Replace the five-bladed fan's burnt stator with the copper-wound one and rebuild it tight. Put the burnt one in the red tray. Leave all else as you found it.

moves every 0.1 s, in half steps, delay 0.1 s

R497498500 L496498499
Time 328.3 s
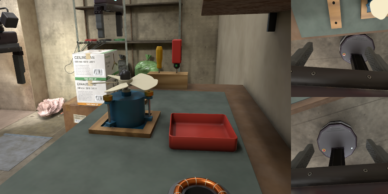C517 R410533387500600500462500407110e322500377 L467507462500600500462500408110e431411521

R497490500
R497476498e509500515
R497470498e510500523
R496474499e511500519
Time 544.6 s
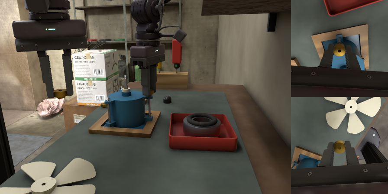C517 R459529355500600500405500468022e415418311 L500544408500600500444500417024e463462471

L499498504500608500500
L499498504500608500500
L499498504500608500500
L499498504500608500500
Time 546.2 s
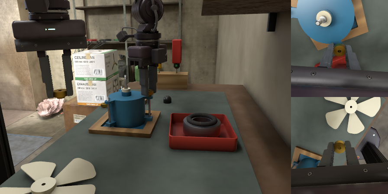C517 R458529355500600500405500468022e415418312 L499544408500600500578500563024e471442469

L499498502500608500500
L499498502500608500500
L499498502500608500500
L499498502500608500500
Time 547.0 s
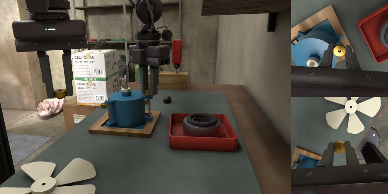C517 R458529355500600500405500468022e415418311 L500544408500600500558500419024e471430463

L498498503501536498500
L498498503500516500500
hold
hold
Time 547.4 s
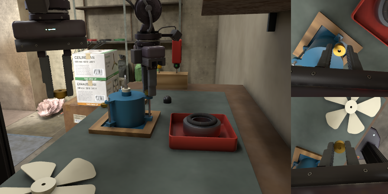C517 R458529355500600500405500468022e415418311 L500544408500600500537500407034e471428462

hold
hold
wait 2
L498498503500478500500
L498498503500450500500
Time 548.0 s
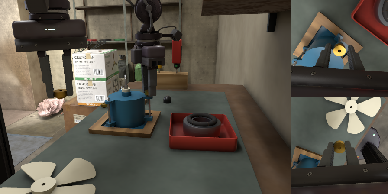C517 R458529355500600500405500468022e415418311 L500544408500600500539500408034e471429462

L498498503500424500500
L498500503500402500500
L499498504500394500500
L498498503500394500500
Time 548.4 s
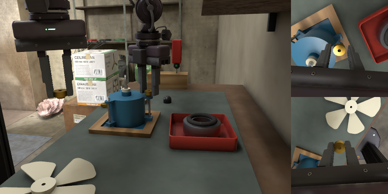C517 R458529355500600500405500468022e415418311 L500544408500600500581500441034e471433465

L498498503500392500500
L496500502500392500500
L498500503500392500500
L498498503500392500500
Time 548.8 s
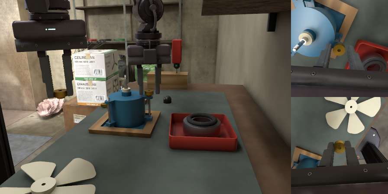C517 R458529355500600500405500468022e415418311 L500544408500600500595500530034e471441468

L498498503500392500500
L498498503501392498500
L498498503501392498500
L498498503500394500500
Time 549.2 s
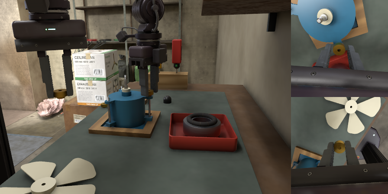C517 R458529355500600500405500468022e415418311 L500544408500600500542500591034e470447470

L498500503500392500500
L498500503498392499500
L496498502498392499500
L498498503500392500500
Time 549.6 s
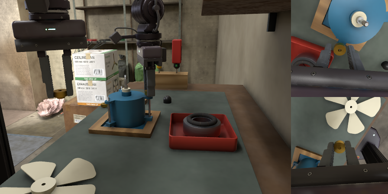C517 R458529355500600500405500468022e415418311 L500544408500600500461500592034e468452472

L498498503500392500500
L496498502500394500500e493512492
L496498502500394500500
L499498502500392500500
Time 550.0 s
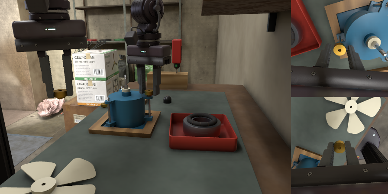C517 R458529355500600500405500468022e415418311 L500544408500600500410500543034e467455472

L498500503500392500500
L498498503498392499500
L496498505498392499500
L498498503500392500500
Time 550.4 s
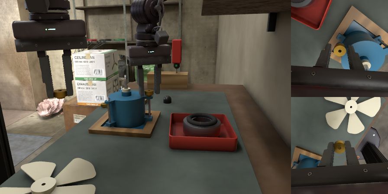C517 R458529355500600500405500468022e415418311 L500544408501600500412500453034e464460472

L497498500499392502500
L496498502500396500500
L496498505500416500500
L498498503500438500466
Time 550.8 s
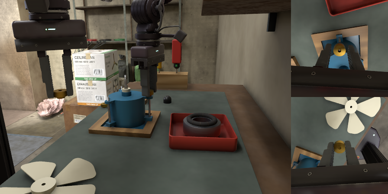C517 R458529355500600500405500468022e415418311 L500544408500600500472500404034e462464471

L498498503500464500500
hold
L498498503498518499500
L499498502498546499500
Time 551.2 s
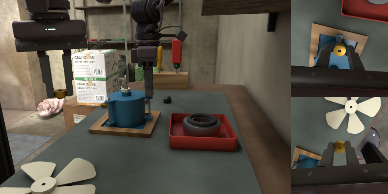C517 R458529355500600500405500468022e415418311 L500544408500600500494500400034e462465471

L498498503500576500500
L498498503500596500500
L498498503500606500500
L499498504500608500500e514474495
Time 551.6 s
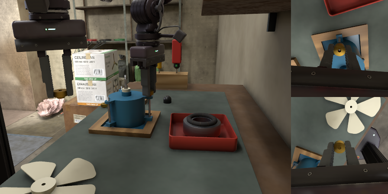C517 R458529355500600500405500468022e415418311 L500544408500600500444500417023e463463471

L499498504500608500500
L499498504501608498500
L499498504501608498500
L499498504500608500500
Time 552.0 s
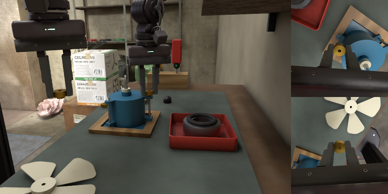C517 R458529355500600500405500468022e415418311 L500544408500600500400500496023e466457472

L499498504500608500500
L499498504501608498500
L499498504501608498500
L499498504500608500500
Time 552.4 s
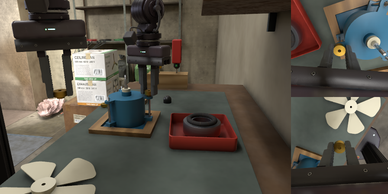C517 R458529355500600500405500468022e415418311 L500544408500600500430500571023e468453471

L500498503500608500500
L500498503498608499500
L500498503498608499500
L500498503500608497500e507470488
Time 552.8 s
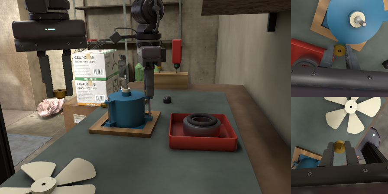C517 R458529355500600500405500468022e415418311 L500544408499600500505500600023e469448470

L500498503500608497500
L500498503500608500500
L500498503500608500500
L500498503498608499500
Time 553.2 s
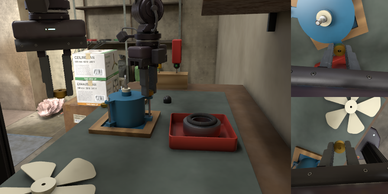C517 R458529355500600500405500468022e415418312 L500544408499600500578500563023e471442468

L499498502498608499500
L499498502501608498500
L499498502501608498500
L499498502498608499500
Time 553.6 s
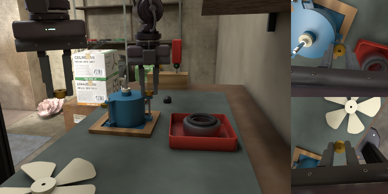C517 R459529355500600500405500468022e415418312 L500544408500600500599500485023e471436466

L499498502498608499500
L499498502500604500500
L498498503500586500500
L498498503500562500510
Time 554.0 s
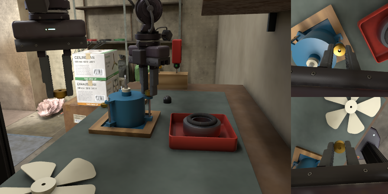C517 R458529355500600500405500468022e415418312 L500544408500600500565500424023e471431463

L498498503500536500500
L498498503500516497500
hold
L498498503500502500500
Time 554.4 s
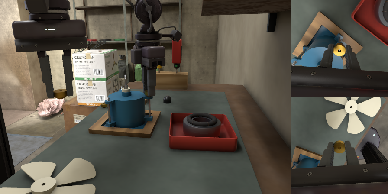C517 R459529355500600500405500468022e415418311 L500544408501600500537500407028e471428462

hold
hold
hold
hold
L498498503500476500500
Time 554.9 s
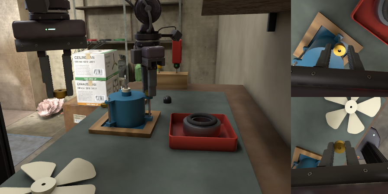C517 R458529355500600500405500468022e415418311 L500544408500600500537500407033e471428462

L498498503500448500500
L499498502500422500500
L498500503500404500500
L498500503498394499500
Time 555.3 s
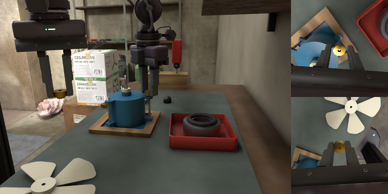C517 R458529355500600500405500468022e415418311 L500544408500600500574500433033e471433464

L498498503498392499500
L498498503500392500500
L498498503500392500500
L498498503500394500500
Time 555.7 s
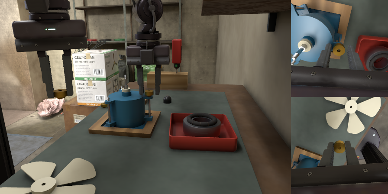C517 R458529355500600500405500468022e415418311 L500544408500600500600500510033e471439467

L498498503500394500500
L498500503500392500500
L498500503498392499500
L498498503498392499500
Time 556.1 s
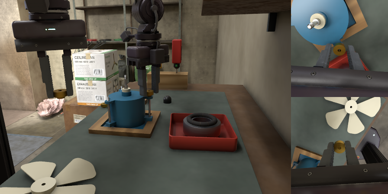C517 R458529355500600500405500468022e415418311 L500544408500600500560500580033e470445470

L498498503500392500500
L498498503500394500500
L496498502500392500500
L498498503500392500500
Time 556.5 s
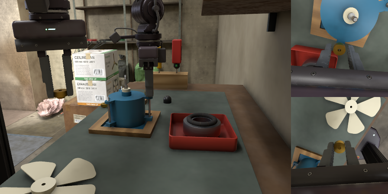C517 R458529355500600500405500468022e415418311 L500544408500600500481500598033e469451471

L498498503500392500500
L498500503500392500500
L496498502500392500500
L496498502500394500500
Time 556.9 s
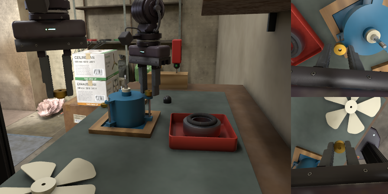C517 R458529355500600500405500468022e415418311 L500544408500600500420500561033e467454471

L498498503500392500500
L498498503498392499500
L496498502498392499500
L498498503500392500500
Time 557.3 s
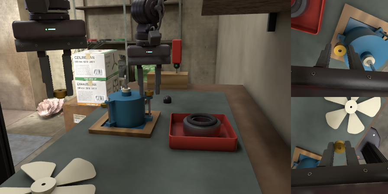C517 R458529355500600500405500468022e415418311 L500544408500600500404500472033e464460472

L498498503500392500500e494508488
L498500503500392500500
L498498503500396500500
L498498503500416500500
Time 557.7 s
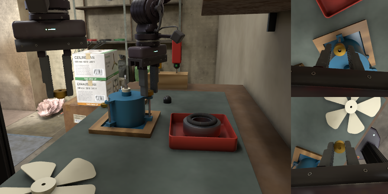C517 R458529355500600500405500468022e415418311 L500544408500600500456500410033e462463471

L498498503498440499467
L498498503498464499500
hold
L496498502500518500500
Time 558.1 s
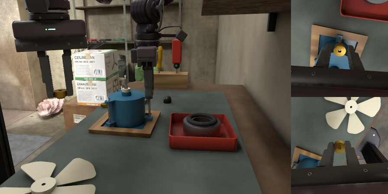C517 R458529355500600500405500468022e415418311 L500544408501600500494500400033e462465471

L497498500500546500500
L498498503500576500500
L498498503500598500500
L498498503500606500500
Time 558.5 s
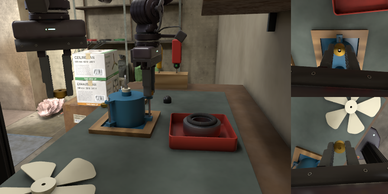C517 R458529355500600500405500468022e415418311 L500544408500600500452500412022e463462471

L498498503500608500500
L499498504500608500500
L499498504500608500500
L499498504500608500500
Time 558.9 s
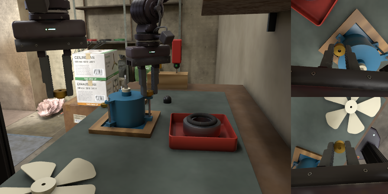C517 R458529355500600500405500468022e415418311 L500544408500600500406500466022e465460472

L499498504500608500500
L499498504500608500500
L499498504501608498500e511472489
L499498504501608498500
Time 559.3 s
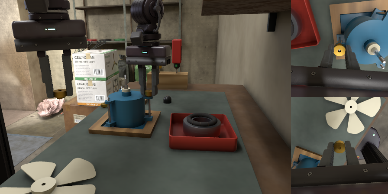C517 R458529355500600500405500468022e415418311 L500544408500600500417500556022e467454471

L499498504501608498500
L499498504501608498500
L500498503501608498500
L500498503501608498500
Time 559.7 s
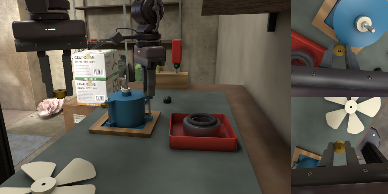C517 R458529355500600500405500468022e415418311 L500544408500600500485500599022e469449471

L500498503501608498500
L500498503498608499500
L500498503498608499500
L500498503500608497500
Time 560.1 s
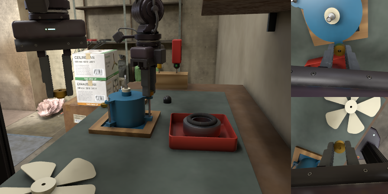C517 R458529355500600500405500468022e415418311 L500544408500600500563500578022e470444469

L500498503500608497500
L499498502500608500500
L499498502500608500500
L499498502500608500500
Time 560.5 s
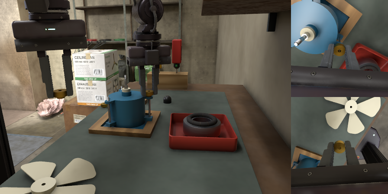C517 R458529355500600500405500468022e415418311 L500544408500600500599500516022e471440468

L499498502500608500500
L499498502498608499500
L499498502498604499500
L498498503500586500500
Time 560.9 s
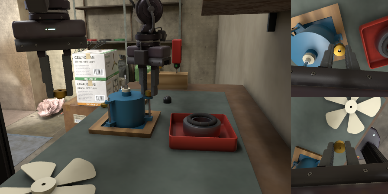C517 R458529355500600500405500468022e415418311 L500544408500600500572500430022e471432464

L498498503501562498515
L498498503501536498500
L498498503500516500500
L498498503500506500500
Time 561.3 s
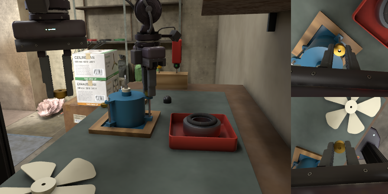C517 R458529355500600500405500468022e415418311 L500544408500600500539500408025e471429462

hold
hold
hold
hold
L498498503498486499500
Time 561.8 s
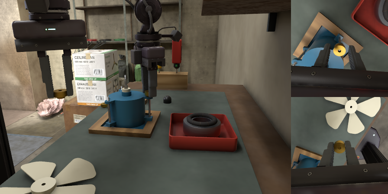C517 R458529355500600500405500468022e415418311 L500544408500600500537500407037e471429462

L498498503498468499500
L498500503500438500500
L499500502500412500500
L499498504500400500500
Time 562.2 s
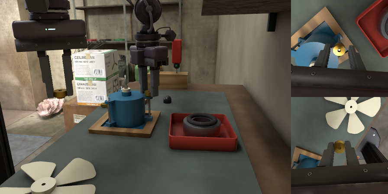C517 R458529355500600500405500468022e415418311 L500544408500600500567500426037e471431463

L498498503499398502500
L498498503500398500500
L498498503500398500500
L496498502498398499500
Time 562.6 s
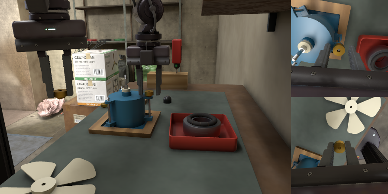C517 R459529355500600500405500468022e415418311 L500544408500600500600500505037e471439467

L496500505500398500500
L498500503500398500500
L499498502500398500500
L498498503500398500500
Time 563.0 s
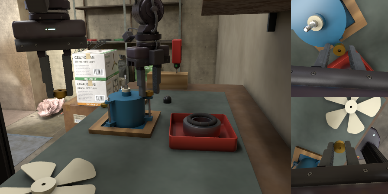C517 R458529355500600500405500468022e415418311 L500544408500600500567500574037e470445469

L496498505500398500500
L498498503500398500500
L498498503500398500500
L498500503500398500500
